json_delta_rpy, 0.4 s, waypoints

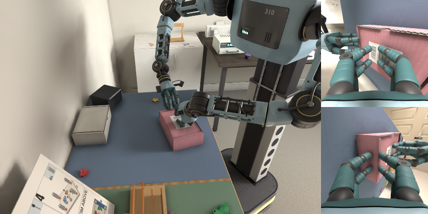R 388 -164 61, 20 80 -56, 13 54 83, 14, tips 19 -14 131, 19 16 132, -19 16 132, -19 -14 131. L 414 -65 86, -15 -65 -74, 18 72 -67, 12, tips 19 15 132, 19 -13 131, -19 -14 131, -19 14 131. Base. Camera 878 539 690, -41 -69 -59, -85 53 -2

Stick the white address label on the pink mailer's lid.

{"right": {"position": {"x": 1.0, "y": 2.1, "z": -7.4}, "rotation": {"roll": -0.9, "pitch": 0.4, "yaw": -0.1}, "grip": 0.00, "thumb": {"thumb_x": 0.0, "thumb_y": -0.4, "thumb_z": 0.2}, "index": {"index_x": 0.0, "index_y": -15.5, "index_z": -5.2}, "middle": {"middle_x": 0.0, "middle_y": -14.4, "middle_z": -4.1}, "ring": {"ring_x": 0.0, "ring_y": 0.1, "ring_z": 0.0}}, "left": {"position": {"x": 10.9, "y": 40.2, "z": -2.6}, "rotation": {"roll": 0.1, "pitch": 0.4, "yaw": 0.0}, "thumb": {"thumb_x": 0.0, "thumb_y": 0.0, "thumb_z": -1.0}, "index": {"index_x": 0.0, "index_y": 0.2, "index_z": -0.1}, "middle": {"middle_x": 0.0, "middle_y": 0.6, "middle_z": 0.0}, "ring": {"ring_x": 0.0, "ring_y": 7.0, "ring_z": 3.0}}}
